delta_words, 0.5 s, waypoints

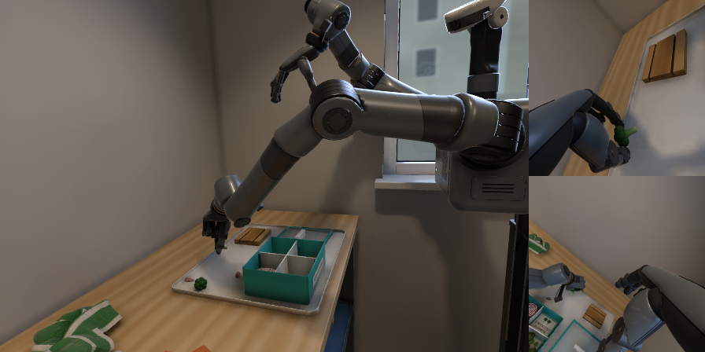R 88 -50 904, 0 100 0, -94 0 35, 96, tips 17 -13 122, 29 106 123, 6 107 125, -18 107 121. L -164 370 890, -19 98 -2, 42 7 -91, 15, tips 16 -23 123, 25 -66 125, 6 -44 69, -13 -40 61. Base. Camera 427, -1 19 98, 100 6 0

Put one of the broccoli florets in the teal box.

R right 1 near 2 tipaway 0 L right 97 up 40 near 33 tipaway 5 cw 9 tipleft 7 close 15t502491498i499509498m500499496r500498497 B500500500
